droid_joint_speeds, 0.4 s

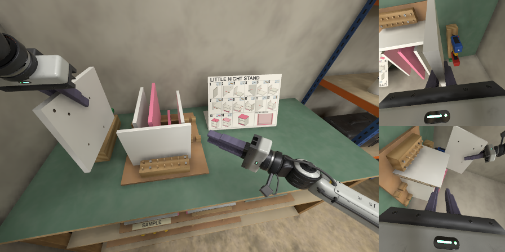R joints 27 54 -52 114 -33 15 -13, 474 -36 235, 44 90 -3, -13 10 99, 22. L joints 139 75 -115 125 82 -87 -117, 463 363 357, 54 16 -83, -25 97 2, 15. Torso joints 392. Base. Head 6 43. Camera 153 9 586, 72 7 -69, 10 -100 0

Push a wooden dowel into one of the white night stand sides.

[0.82, 0.08, -1.05, 0.29, 0.26, -0.95, 0.56, 0.83, 0.00, 0.00, 0.00, 0.00, 0.00, 0.00, 0.00, 1.00, 0.000, 0.000, 0.000, 0.000, 0.00, 0.00]
